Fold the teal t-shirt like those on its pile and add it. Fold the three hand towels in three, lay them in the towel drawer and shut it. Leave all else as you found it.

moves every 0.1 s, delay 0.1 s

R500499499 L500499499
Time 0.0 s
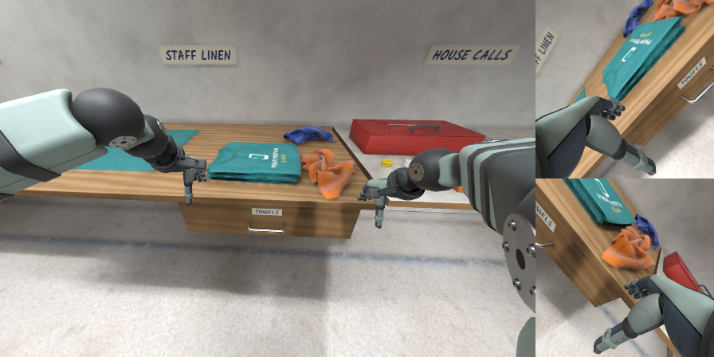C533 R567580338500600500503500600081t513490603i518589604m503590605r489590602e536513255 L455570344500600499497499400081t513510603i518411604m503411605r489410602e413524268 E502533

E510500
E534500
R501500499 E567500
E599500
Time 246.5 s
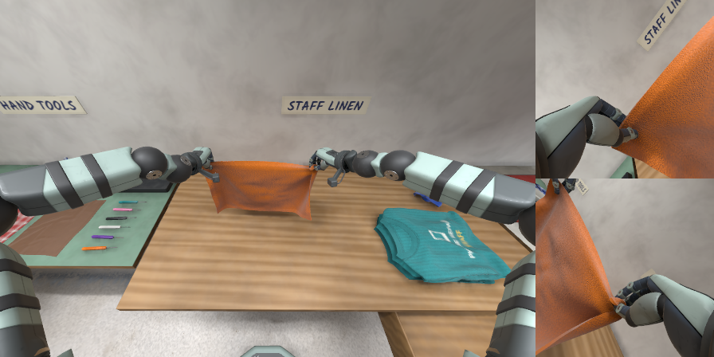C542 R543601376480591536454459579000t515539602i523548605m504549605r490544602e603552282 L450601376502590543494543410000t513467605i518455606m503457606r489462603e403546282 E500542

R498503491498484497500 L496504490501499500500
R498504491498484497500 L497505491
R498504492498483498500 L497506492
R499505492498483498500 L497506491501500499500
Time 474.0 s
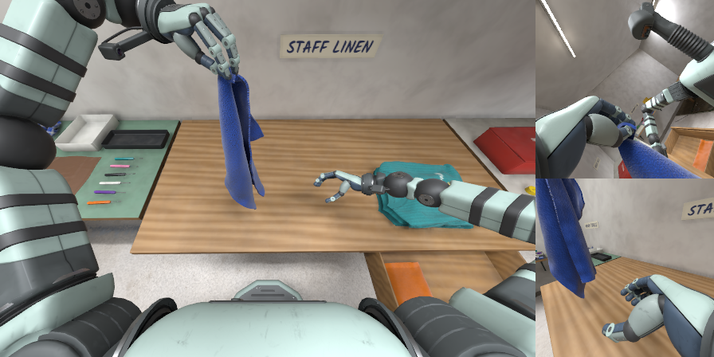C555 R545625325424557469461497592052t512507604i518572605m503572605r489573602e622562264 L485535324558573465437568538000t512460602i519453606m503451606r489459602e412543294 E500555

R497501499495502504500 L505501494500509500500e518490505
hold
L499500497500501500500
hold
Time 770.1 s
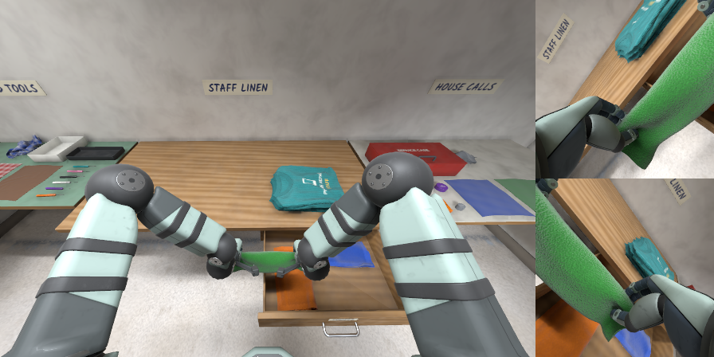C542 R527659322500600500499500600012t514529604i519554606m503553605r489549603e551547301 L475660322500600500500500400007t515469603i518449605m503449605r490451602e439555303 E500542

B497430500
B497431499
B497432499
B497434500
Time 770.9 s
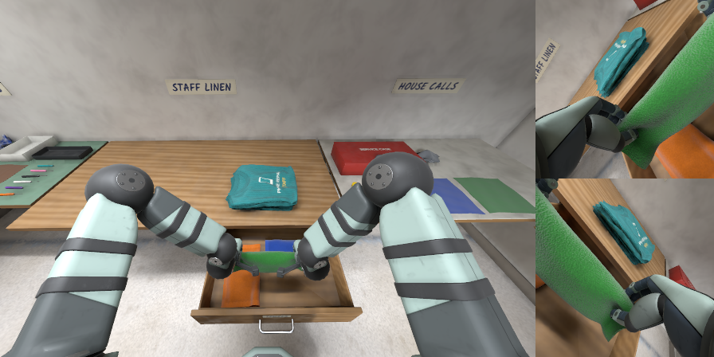C542 R527659322500600500499500600012t514529604i519554606m503553605r489549603e547547300 L475660322500600500500500400007t515469603i518449605m503449605r490451602e435555302 E500542

B498453500
B498458500
B498464500
B499469500
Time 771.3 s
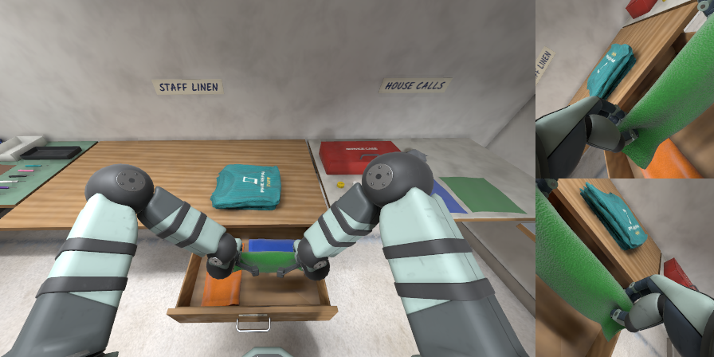C542 R527659322500600500499500600012t514529604i519554606m503553605r489549603e550547300 L474660322500600500500500400007t515469603i518449605m503449605r490451602e438555302 E500542

B499476500
B500483500
B500489500
hold
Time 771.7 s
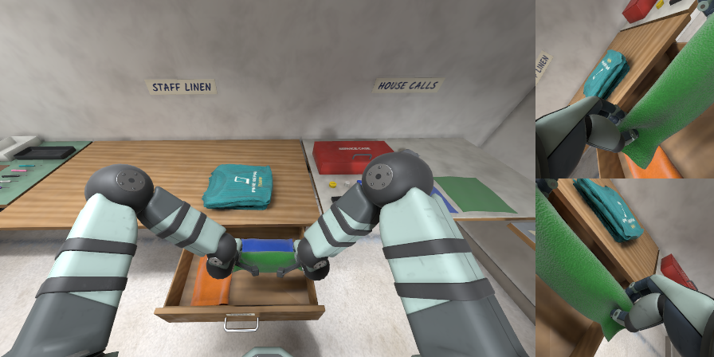C542 R527659322500600500499500600012t514529604i519554606m503553605r489549603e549547300 L474660322500600500500500400007t515469603i518449605m503449605r490451602e437555302 E500542

hold
hold
E500508
E500527
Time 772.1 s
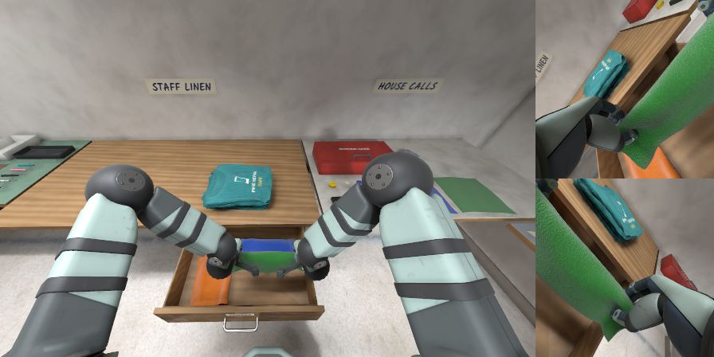C542 R527659322500600500499500600012t514529604i519554606m503553605r489549603e551547300 L475660322500600500500500400007t515469603i518449605m503449605r490451602e439555302 E500542

E500547
E500554
E500540
hold
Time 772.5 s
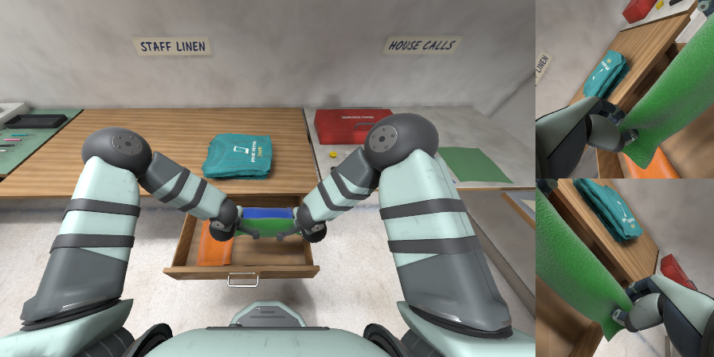C552 R527656324500600500500500600012t514529604i519554606m503553605r489549603e550544303 L475656325500600500500500400007t515469603i518449605m503449605r490451602e439551305 E500552

hold
hold
hold
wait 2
R500510498499500500500 L501510498499500500500
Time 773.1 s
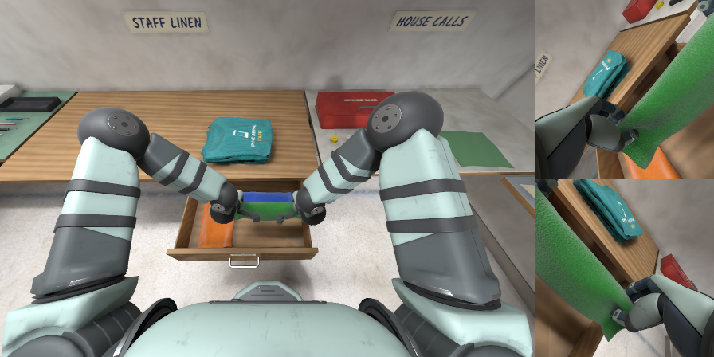C555 R527655325500600500500500600012t514529604i519554606m503553605r489549603e551543303 L475655325500600500500500400007t515469603i518449605m503449605r490451602e439550306 E500555

R501521498498500500500 L501521498
R502526499498500500500 L501526498498499500500
R502526499498500500500 L501526498498499500500
R501526498498500500500m501491497 L502525497498500500500
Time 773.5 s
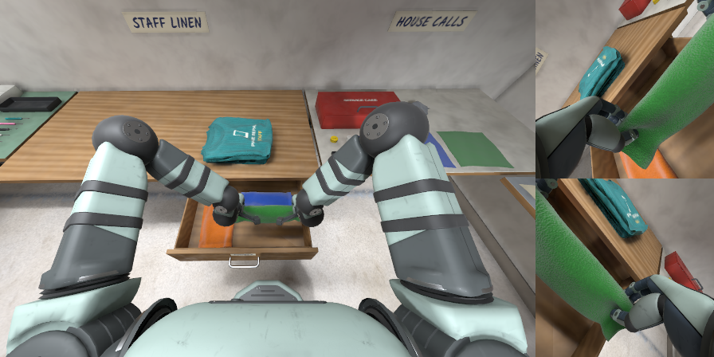C555 R528664325500600497500503600012t514529604i519554606m503553605r489549603e550552306 L475664325500600497501497400008t515469603i518449605m503449605r490451602e440559308 E500555

R501525498498499500500 L502525496498500500500
R502525498498499500500t502527487m500491496 L502525497498500500500t502474487
R502525498498500501500i498481493 L501525498498499500500
R501523498498500501500 L501523498498499500500
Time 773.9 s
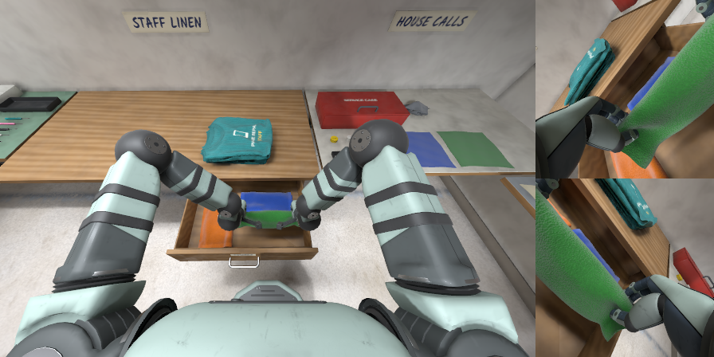C555 R528674325500600494498506600012t514528604i519553606m504553605r489549603e550559308 L476674324500600495501495400007t515469603i518449605m503449605r490451602e442565309 E500555

R500520499 L501520498
R500518498499500500500t502528487m501491497 L500518498499500500500
R500518498 L499518498499500500500
R500518498499500500500r500497500 L499518498499500500500e498517499
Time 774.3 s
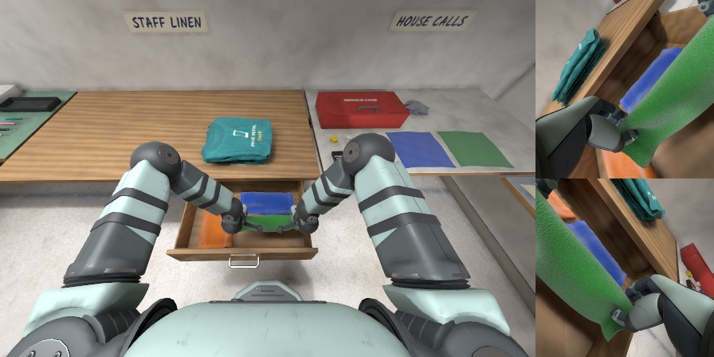C555 R528683324500600492498508600012t514528604i518553606m503552605r489548602e550567309 L476683323500600492502492400007t515469603i518449605m503449605r490451602e443573309 E500555

R500518498498500500500 L500518499499500500500
R500519498m500491496 L500518499499500500500
R500519499499500500500 L500519499499500500500
R500518499 L500519499499500500500
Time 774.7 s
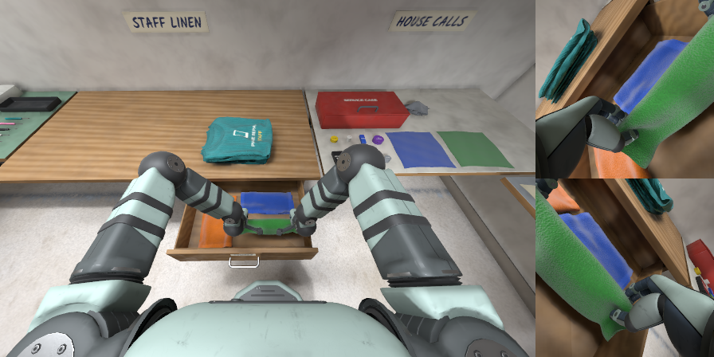C555 R528692324500600490498510599012t514528604i518553606m503552605r489547603e549577309 L476692323500600490502490400007t515469603i518449605m503449605r490451602e444581308 E500555

R500518498499500500500t503529486 L500518499499500500500
R500518498498500500500 L500518498499500500500
R501517499 L500517498499500500500
R501510499 L500510499
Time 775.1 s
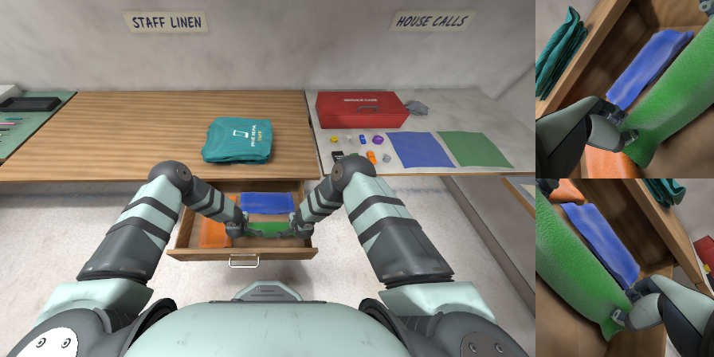C555 R528700323500599488498512599012t514528604i518552606m503552605r489547603e548582308 L476700323500599489501489401007t515469604i518449605m503449605r490451602e446586308 E500555

hold
R500500499i499481493
hold
R500499499
Rt502530486m501491496
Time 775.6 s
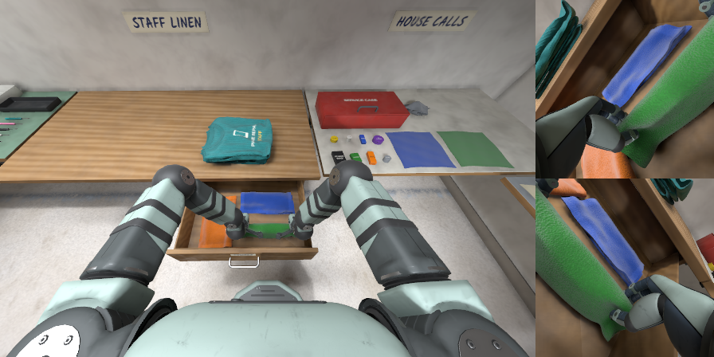C555 R528702323500599488498512599012t514527604i519552606m503551605r489547603e548585308 L476703323500599488501488401007t515469604i518449605m503450605r490451602e446588307 E500555

hold
L501499500
Rr500497499
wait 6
R500505499 L500505499501500500500
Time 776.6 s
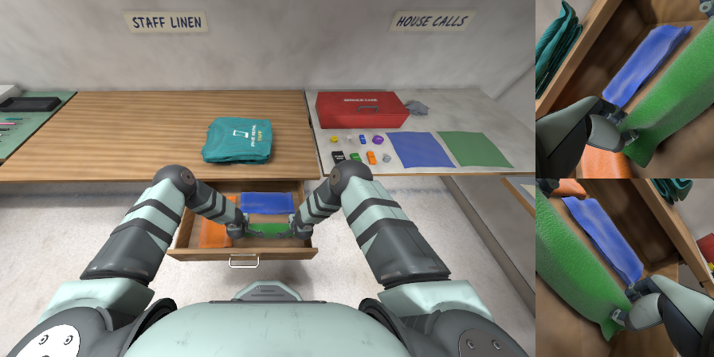C555 R528702323500599488498512599012t514527604i519552606m504551605r489547603e548585308 L476703323500599488501488401007t515469604i518449605m503450605r490451602e446588307 E500555

R500510499501500500500 L500511499502500500500
R500513499502500500500 L500513499502500500500
R500512499503500500500 L500513500502500500500
R500512499503500500500 L500513500502500500500
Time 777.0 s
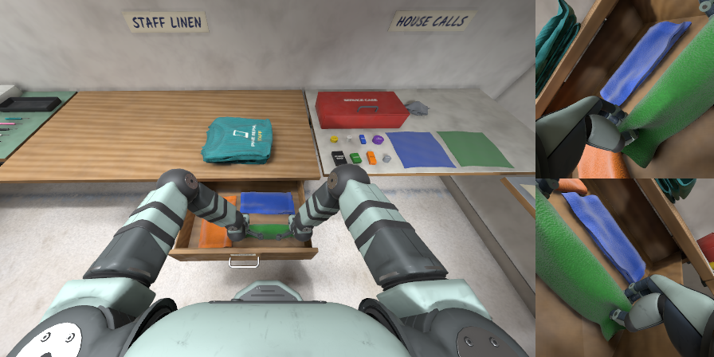C555 R528706323500599489498511599012t514527604i519552606m504552605r489547603e548588307 L476706323500600490501490400007t515469604i518449605m503450605r490451602e448592306 E500555

R500512499503500500500i498481492 L500512499503500500500
R500509499m500490496 L500509499
R500507499 L500507499
R501507499 L500506500
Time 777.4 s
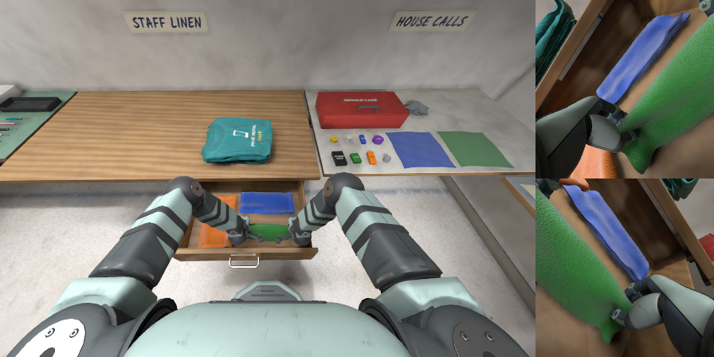C555 R528711324500600493498507600012t514528604i519552606m504552605r489547603e547594306 L476712323500600493501493400007t515469603i518449605m503449605r490451602e449597305 E500555

R501507499 L499506499
R502507499 L499507498
R502508499 L499508498
L499508498
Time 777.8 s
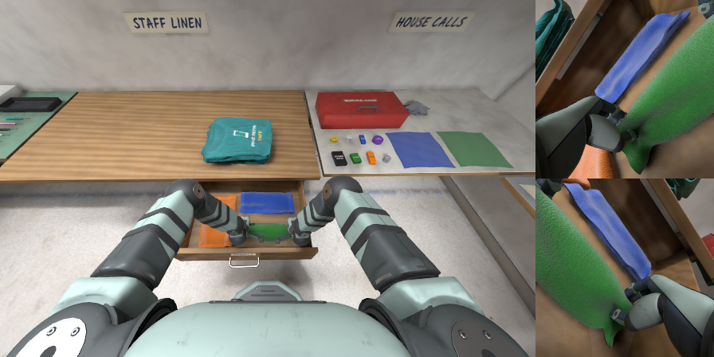C555 R528713325500600494498506600011t514528604i519552606m503551605r489547603e546596306 L477713324500600494501494400007t515469603i518449605m503449605r490451602e450599305 E500555

Li499518493
hold
hold
hold
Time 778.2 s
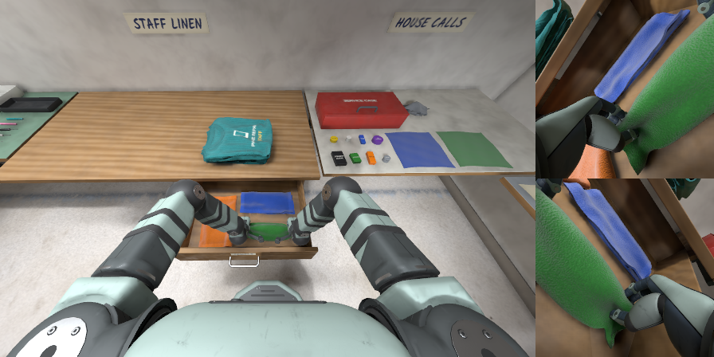C555 R528713325500600494498506600011t514528604i519552606m503551605r489546603e546596306 L477714325500600494501494400007t516469603i520449606m503449605r490451602e450599305 E500555

Rt502528488i498483493m500492497 Lt500476489i497516493r500503499
Rt502526489i498484494 Lt500478491i497515494m501507497
Rt501520493i498488496m500494498r501500499 Lt499484494i498511496m500506498r500501499
Rt499509498i498495498m500498499r501503499 Lt499495498i500505498m500502499r500499500
Rt498498500i499502499m500503500r501507499 Lt498505501i500498500m500497500r500495500
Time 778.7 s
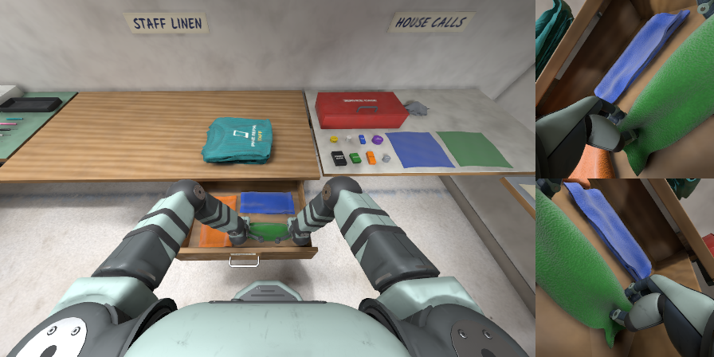C555 R528713325500600494498506600012t514527604i519552606m503551605r489547602e546596306 L477714325500600494501494400008t515469604i517449606m503449605r490451602e450599305 E500555

Rt498500500i499500499m501501500r500505500 Lt498504501i500499500m501499500r500497500
Rt498497499i499502499m501504500r500507500 L499505497500500500500t497507501i500496500m501495500r500494500
Rt498499500i499501500r500504500 Li501498500m500497501
R502504497501500500500t498496500i499505500m500507501r500506500 Lt497509501i501494500m500493501r500494500
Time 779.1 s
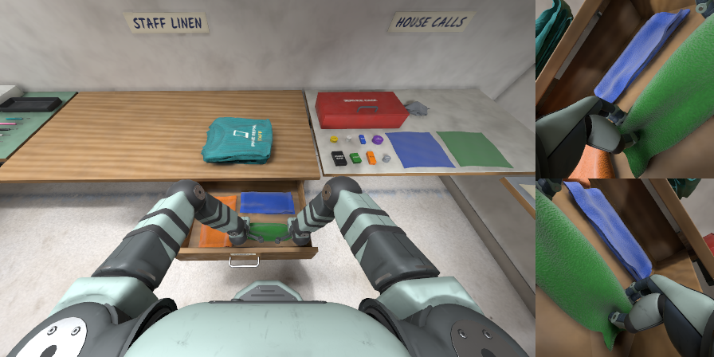C555 R528713325500600494498506600019t513523604i518555605m504553605r490554602e546596305 L477714324500600494501494400015t513474604i517446605m504446605r490446602e450599305 E500555

Lt498507501i501496500m500495501r500498500
Rt498494500i500508500m500510501r500508500 Lt498510501i500492500m500492501r500496500
Rt498496500i500505501m500507501r500505501 Lt498507500i500494500m500494500r500499500
Rt499493500i500508501m500510501r500508500 L499503499501500501500t499510500i500491500m500491500r500496500
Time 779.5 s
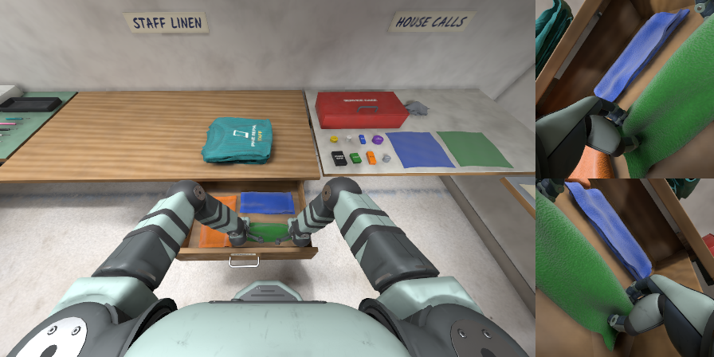C555 R528714324499600495498505600025t513520604i517558605m504558605r490559602e546597305 L477714324500600494501494400023t512479605i518443605m504443605r490442602e450599305 E500555

Rr500505500 Lt499507500i500494501r500498500
Rt499492499i500511500m500511501r500508500 L499503498500500500500t499510500i500491501m499490501r500494500
Rt500495499i501509500m500508501r500505500 Li500492500m499492501r499495500
Rt500494500i501511500m500510501r500507500 Lt500511499i500489499m499489500r499492500
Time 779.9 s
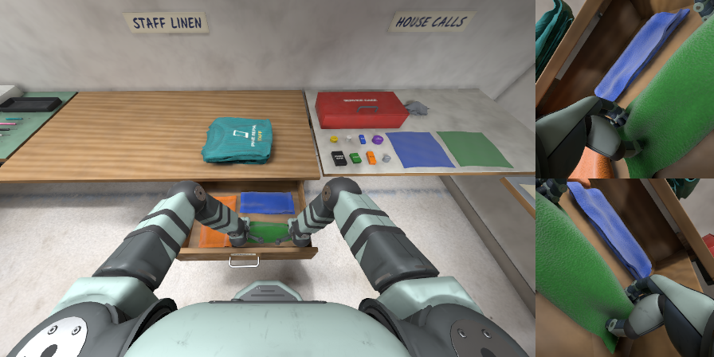C555 R528714324500600495498505600041t512512604i517565605m504566605r490567602e546597305 L477714324500600495501495400039t511487604i518436605m503435604r490436602e450600304 E500555

R501502499500501500500t501498501i501509500m500509501 Lt501508499m500491500
Rt501497500i500511499m499512500r500508500 L499502499500500500500t501509499i500490499m500490500r500492500
R501502499500500500500t501500500m499509500r500505500 L499502499t501509500i500491500m500490501r500492500
R501502500t500496500i500510499m499510500r500507500 Lt501512499i500488499m500487500r500489499
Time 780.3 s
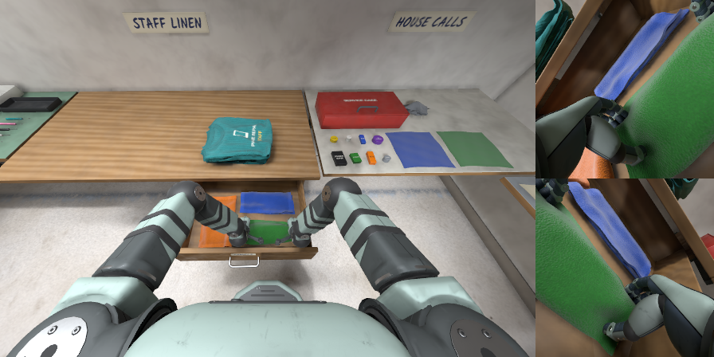C555 R528714324500600496499504600052t512508604i518573605m504573605r490573602e546597305 L476714324500600496501496400054t512494603i518428604m503428604r489429602e450600304 E500555

Rt500498500i500506500m499507500r500504500 Li500492500m500490500
Rt500495500i500507500m499508500r500506499 L499502498500500500500t500511499i500491500m500489500r500491499
Rt500497500i500503500m499505500r500503500 Lm500491500r500497500
Rt500494500i500505500m499507500r500505500 Lt499510499i500493499m500489499r500499501
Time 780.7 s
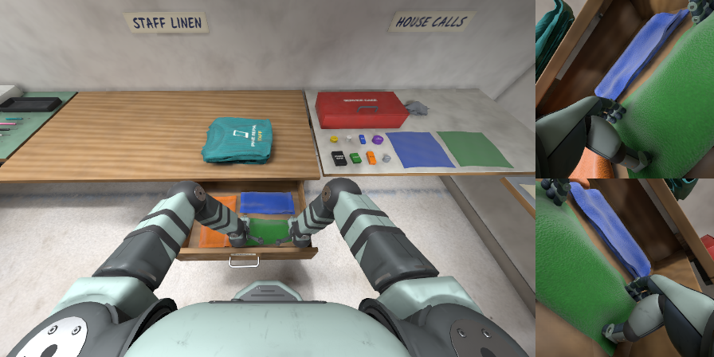C555 R528714324500600497498503600063t512505604i517581604m503580604r490580602e546597305 L476714324500600496501496400072t514503603i517417604m503419604r489417601e450600304 E500555

Rt500497500i501502500m500504501r500502500 Lr500501501
R501502499500500500500t500494500i501504500m500506501r500504500 L499502499500500500500t498509497i501495498m500490499r500498501
Rt500493500i501507499m500508500r500507499 Li501497500m500492500
Rt500493500m499509500r500507500 Lt498504498
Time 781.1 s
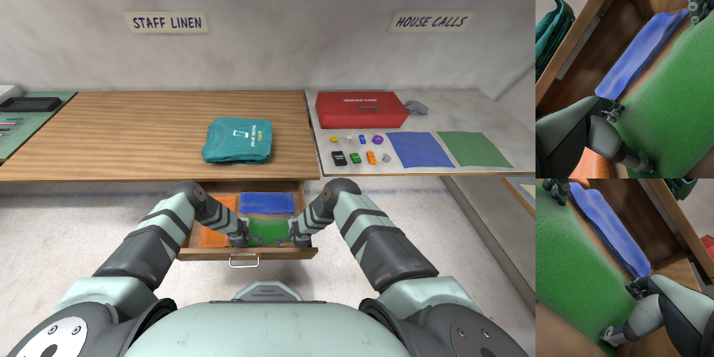C555 R528714324500600497498503600072t512500604i518584605m504584605r490584602e546597305 L476714324500600497501497400081t514510603i517410603m503411604r489416602e450600304 E500555

Lt498501500i500501501m500499501r501498500
Ri500501500m499503500 Lt498498501i500503501m500502501
Ri500499500m499501500r499499500 Lt498495502i500504502m500504501
Ri500498501m499500500 Lt499494502i500504502m500506501
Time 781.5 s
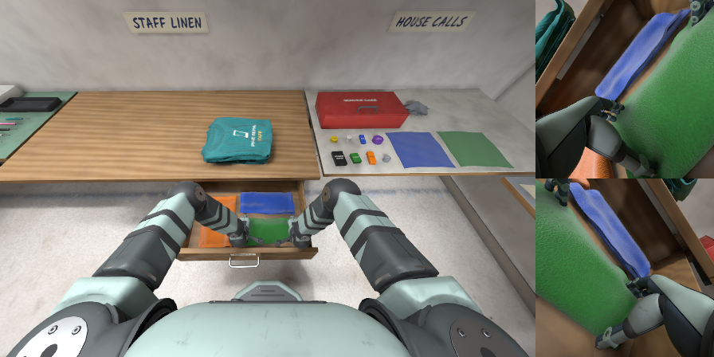C555 R528714324500600498498502600081t512493604i518591604m503590605r490591602e546597305 L476714324500600497501497400081t513512602i518410604m503406605r490414602e450600304 E500555

Ri500497501m499499501r500498500 Lt499493502i500504502m500507501
Ri500496501m499499501r500497500 Lt499493502m500507501
R501499499i500496501m499498501r500497501 L500500498t499492502i500501500m500502500r500502500
R501496499i500496501r500497501 L500496498t500489502i500503501m500502500r499503500
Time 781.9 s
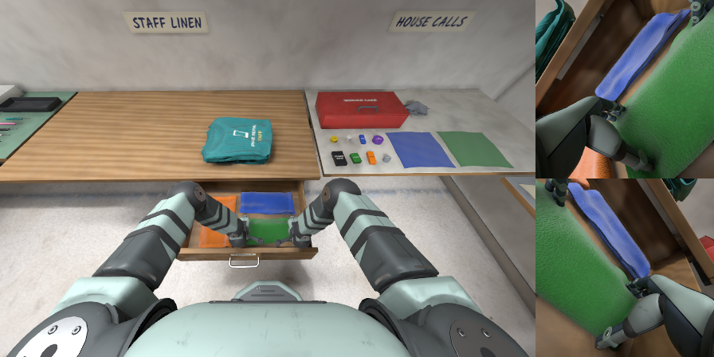C555 R528714324500600498498502600081t512493604i518588604m503589605r489588601e546597305 L476714324500600497501497400081t513507604i518414605m503412605r490414602e450600304 E500555

R500493498i500496501m500498500 L499493498t500487501i500505501m500503500
R500491498i500496501m500498500 L499491499t500492501i500504501r500502500
R500490499m500498500 L500490499t500498500i500501500r500502500
R500490500i500500501 L500489499r500503500
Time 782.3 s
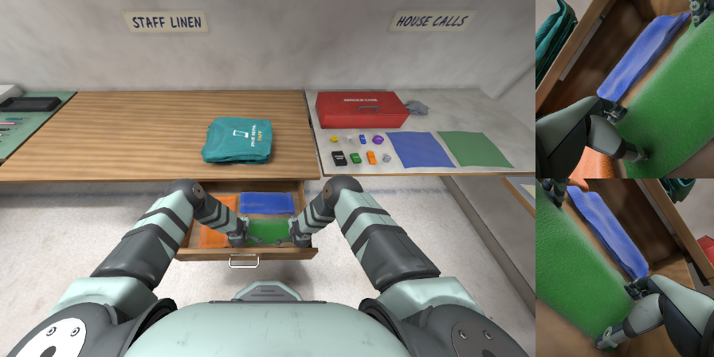C555 R528711323500600497498503600080t512493604i518585605m503587605r489586602e547595305 L476712323500600496501496400067t513495606i518418606m503414605r489416602e449598304 E500555

R500489499i500501500 L500489499t500511498i500497499r500497500
R500488500i500501500 L500488500
R500487501 L500487500
R500487500 L500486500
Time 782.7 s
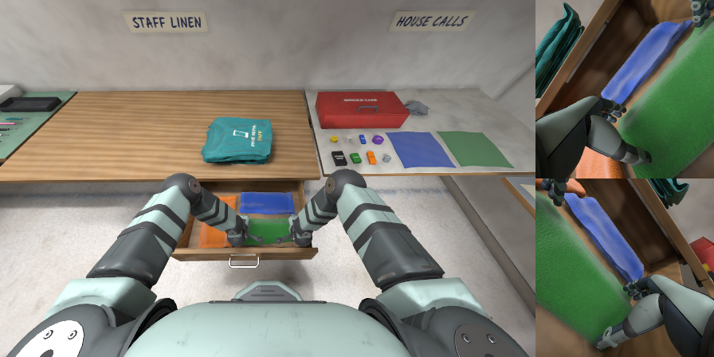C555 R528706324500600496498504600080t512493604i518585605m503585605r489586602e547589307 L476706323500600496501496400077t513504604i518415605m503415605r489415602e448593306 E500555

R500487500 L500486500
R500487501 L500486501t500501500
R500489500 L501488500
hold
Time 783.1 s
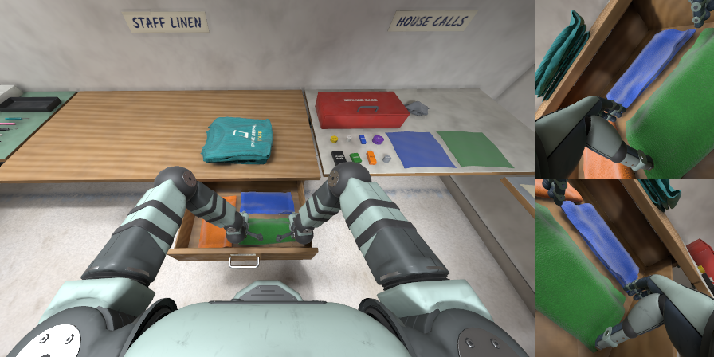C555 R528701324500600497498503600080t512493604i518585605m503585605r489586602e548585308 L476701324500600496501496400079t513506604i518415605m503415605r489414602e447589307 E500555

hold
hold
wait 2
R500500500
hold
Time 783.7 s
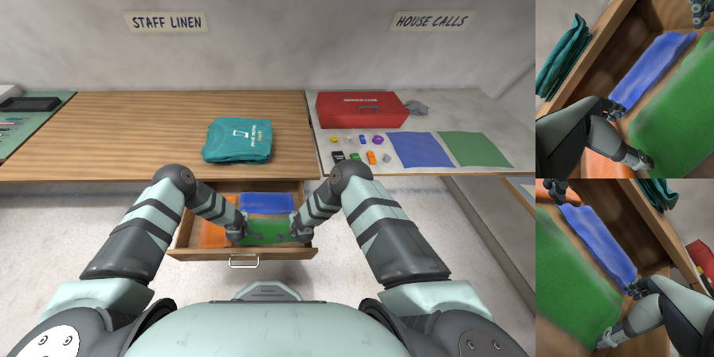C555 R528700324500600496498504600080t512493604i518585605m503585605r489586602e548584308 L476700324500600496501496400080t512507604i518415605m503415605r489414602e446588307 E500555

hold
hold
R500501500t500503500i500498500m500497500r500498500 L500501500t500497500i500503500m500503500r500502500
R501502500t500505501m500499500r500494500 L500502500t500493501i500504501m500502500r500506500
R501502500t500515502i500493501m500496500 L499502500t500498500i500502500m500501500r500501500
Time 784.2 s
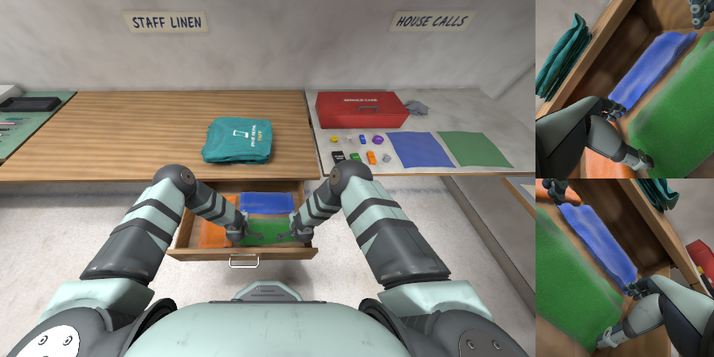C555 R528701325500600496498504600075t512496605i518583606m503584605r489583602e548585308 L476701324500600496501496400074t513504604i518417605m504416605r489417602e447588307 E500555

R500502500t500502500i500499500m500498500r500499500 L499502500t500496500i500503500m500503500r500502500
R500502501t500501499i500497500m500495500r500498500 L500503500t500496500i500504500m500505500r500504500
R500502501t500498499i500497499m500495500r500496500 L501503500t500495500i500504500m500506500r500506500
R500502501t500501499i500497499m500495500 L500502501t500495500i500504500m500505500
